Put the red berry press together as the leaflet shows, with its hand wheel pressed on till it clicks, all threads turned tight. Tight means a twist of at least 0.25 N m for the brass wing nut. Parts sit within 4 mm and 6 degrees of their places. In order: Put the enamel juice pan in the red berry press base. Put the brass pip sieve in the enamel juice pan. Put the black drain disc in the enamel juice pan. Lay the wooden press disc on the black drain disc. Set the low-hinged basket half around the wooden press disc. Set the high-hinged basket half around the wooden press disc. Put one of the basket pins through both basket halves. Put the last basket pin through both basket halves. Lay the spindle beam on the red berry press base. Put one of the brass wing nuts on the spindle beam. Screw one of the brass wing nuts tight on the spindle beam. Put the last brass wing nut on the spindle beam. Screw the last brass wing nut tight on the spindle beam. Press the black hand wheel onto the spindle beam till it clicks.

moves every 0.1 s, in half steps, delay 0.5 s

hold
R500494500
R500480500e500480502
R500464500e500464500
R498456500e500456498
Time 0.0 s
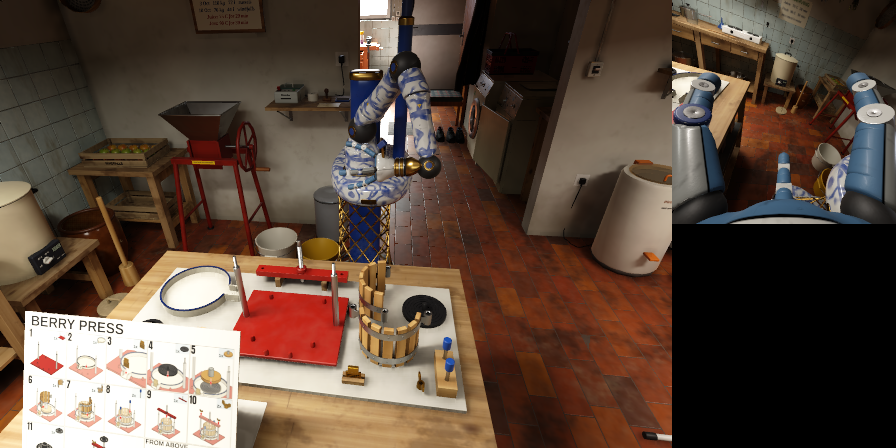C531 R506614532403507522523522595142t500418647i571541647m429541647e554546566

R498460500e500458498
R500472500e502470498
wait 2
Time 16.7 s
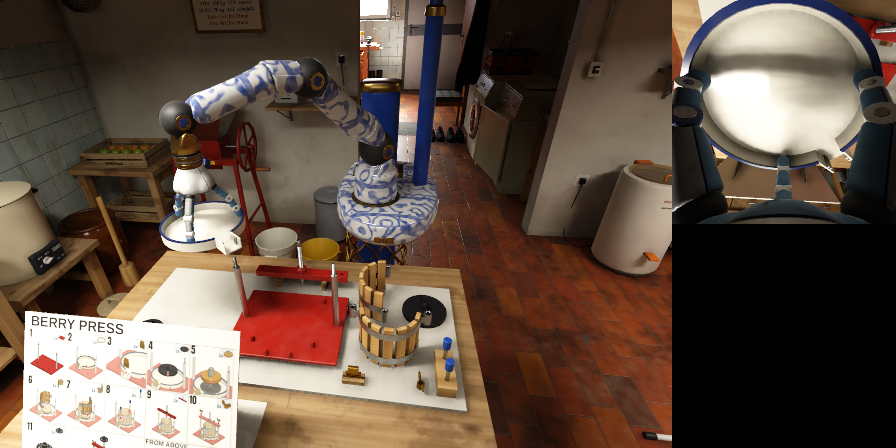C531 R417611447500600500583500444142t500411642i576542644m425542645e481539495

R596522444500538498500
R586538446500536498500
R568562454500534500500
R552582464500532500500
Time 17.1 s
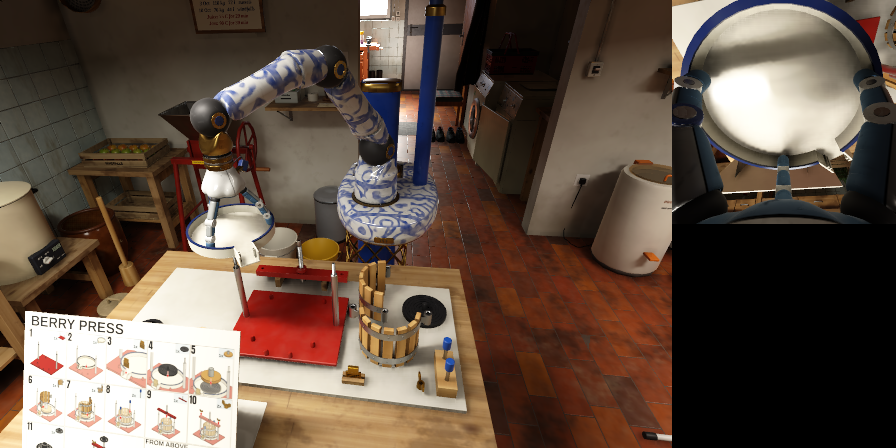C531 R438609436500600500565500424142t500411642i576542644m425542645e493533493

R532600478500528498500
R516606492498524498500
R506608508498522500500
R506604520500520500500
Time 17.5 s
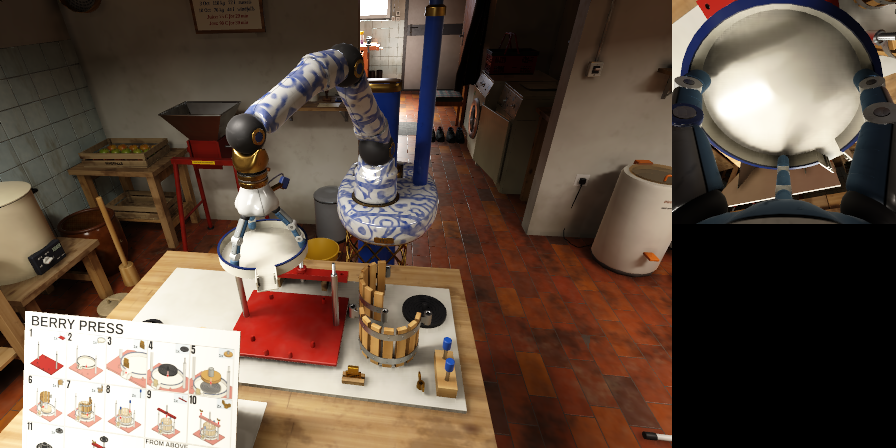C531 R456615424500600500541500409142t500411642i576542644m425542645e503532488

R506598532500516500500
R504590540500512500500
R504572536498508500500
R504554524500504500500
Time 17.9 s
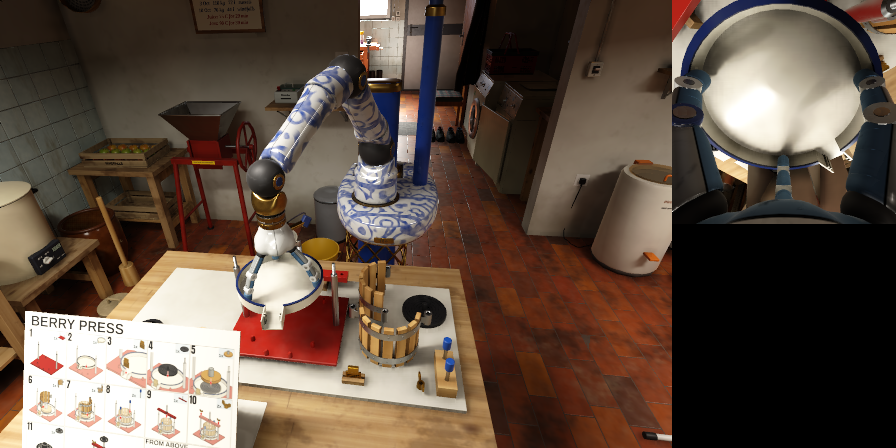C531 R462637420500600500522500402142t500411642i576542644m425542645e504537480

R504530512500502500500
hold
hold
hold
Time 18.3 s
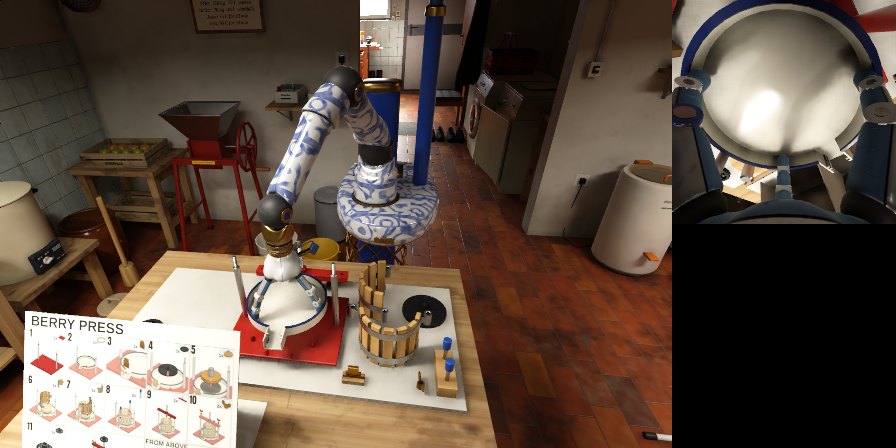C531 R464658427500600501510501401142t500410642i576542644m425542645e502542476

hold
hold
R498508498
R496520496498500500500
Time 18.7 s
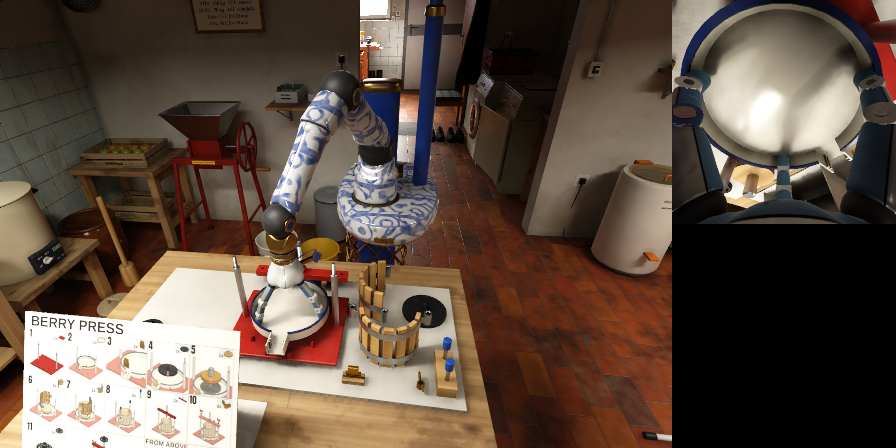C531 R464664429500600500509500400142t500410642i576542644m425542645e500544474

R496522496
R498516498
hold
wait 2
R500500500
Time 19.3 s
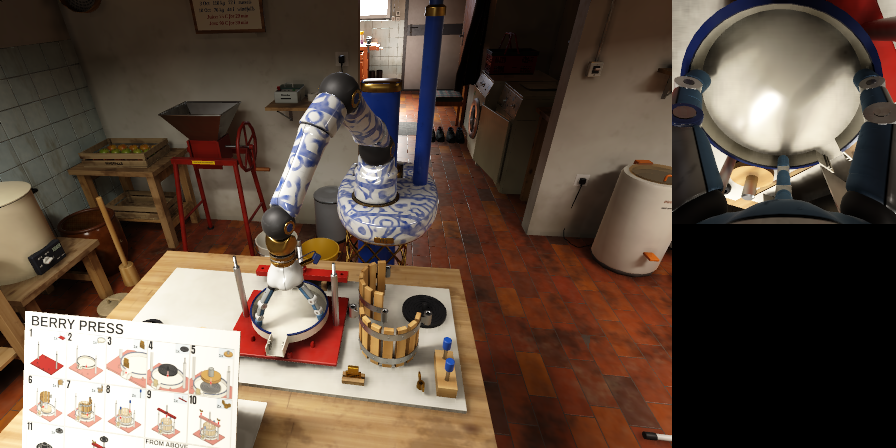C531 R464666428500600500509500400142t500410642i577542644m425542645e500545473

R500504500
R500506500
R500508500
R500508500
R500510500
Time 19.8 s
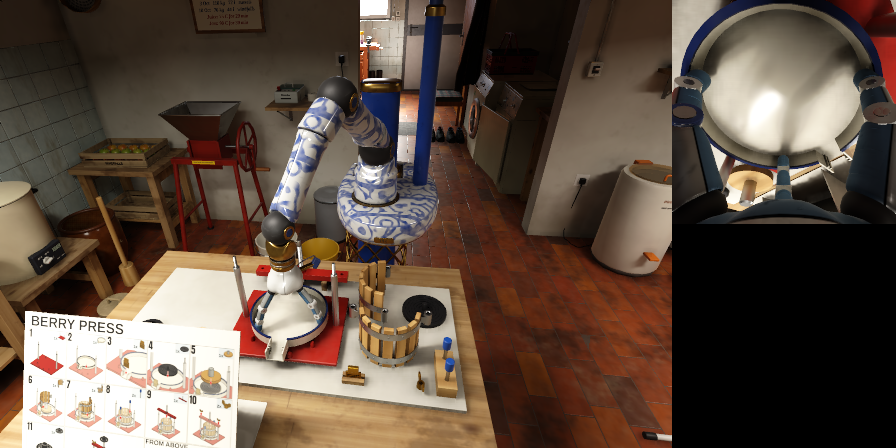C531 R463668428500600499509499400142t500410642i576542644m425542645e499547472

R500508500
R500498500t500491496i510510493m487510491
Rt500487494i513513490m483514487
Rt500483491i515516487m481516485
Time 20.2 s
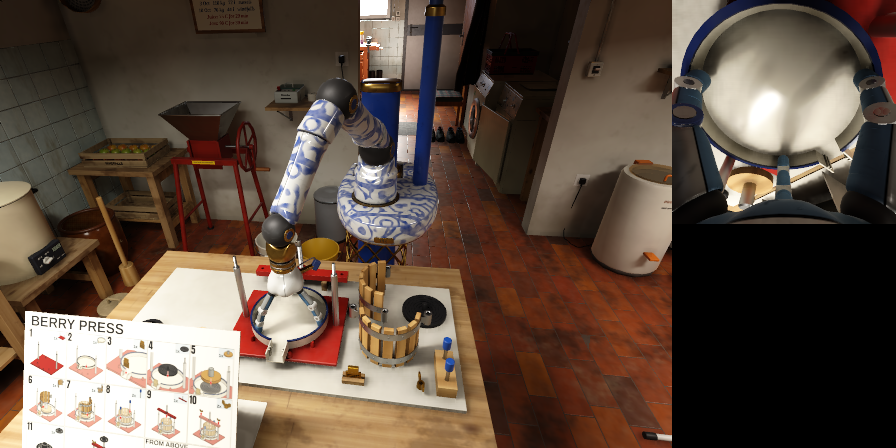C531 R463670428500600499509499400142t500410642i577542644m425542645e498548472

Rt500479486i517518484
Rt500473480m482517484
Rt500474481m483517485
Rt500503500i495496502m506498501
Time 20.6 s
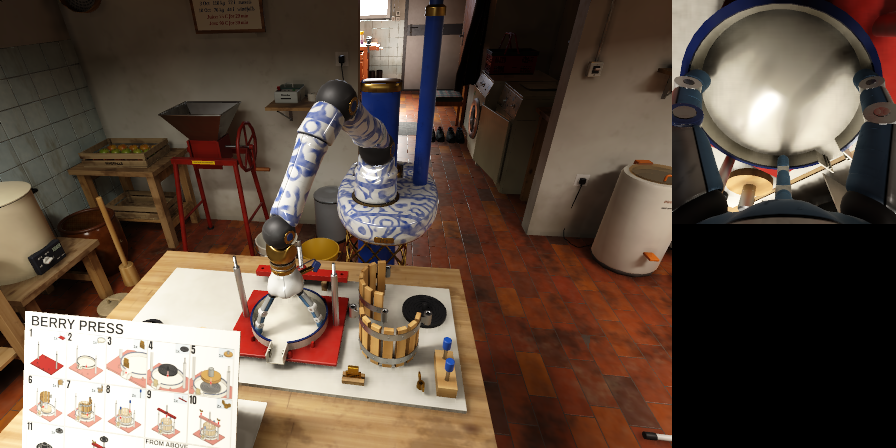C531 R463671428500600500509500400142t500410642i576542644m425542645e498549471

R500498502t500513505i488492505m513493505
Rt500523508i475485508m525486508
R502500500t500530508i465479507m535479507
Rt500521504i474485504m526485504
